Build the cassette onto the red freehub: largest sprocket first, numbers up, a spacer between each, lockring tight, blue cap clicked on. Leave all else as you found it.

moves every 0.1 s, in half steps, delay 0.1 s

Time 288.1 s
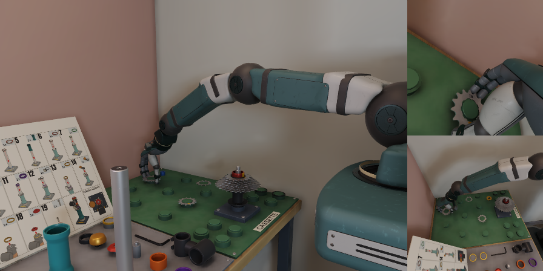C512 R449596529499600501435499576059t515507625i521581625m504582626e524510447

hold
hold
R500488500
R502476499
R508462494
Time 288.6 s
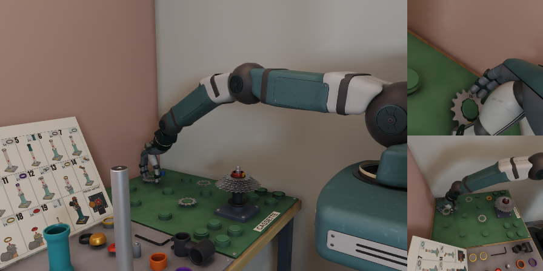C512 R450594529499600501435499576059t515507625i521581625m505582626e524508447

R515454487
R536452469500502500500
R557456449
R570458438500502500500
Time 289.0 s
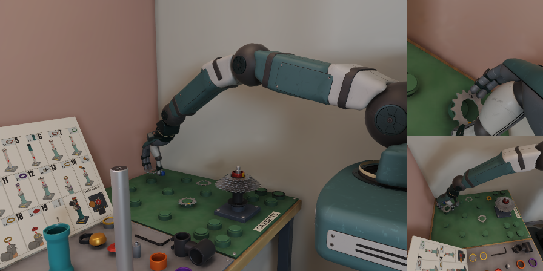C512 R455586525499600501436498577059t515507625i521581625m505582626e528489443

R573462435498504500500
R573462433498504500500
R573462433
R573462433498504500500
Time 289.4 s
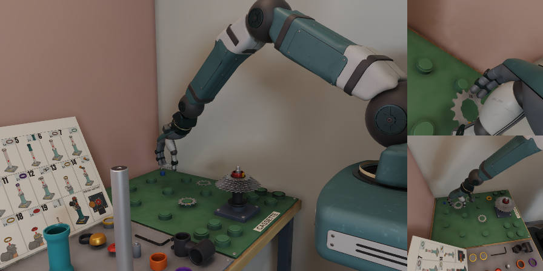C512 R470577510498600502437497578059t515507625i521581625m505582626e537468435

R575462435
R573462435498504500500
R573462435498504500500
R575462435498504500500
